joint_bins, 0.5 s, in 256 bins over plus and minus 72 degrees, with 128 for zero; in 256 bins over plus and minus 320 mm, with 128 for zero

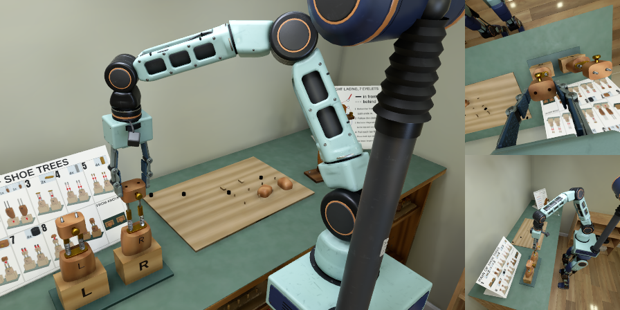R joints -1 29 48 89 -26 69 -126, 461 295 307, 7 0 -100, 0 100 0, 58. Torso joints 438. Base. Camera -309 594 811, 69 -55 -47, -61 -79 3

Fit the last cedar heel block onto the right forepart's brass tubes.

128 129 127 130 127 126 129 90 128 128 128 128
